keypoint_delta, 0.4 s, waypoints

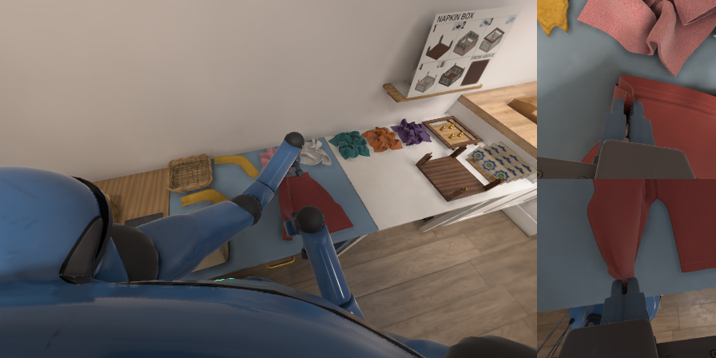R 97 711 248, -6 97 22, 96 0 27, 4. L 73 740 538, -10 99 11, 96 7 27, 8. Base. Camera 1617, 0 83 56, 100 0 0

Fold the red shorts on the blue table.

R499500500507501500498501498 L475500495496500499504500501 B514478500
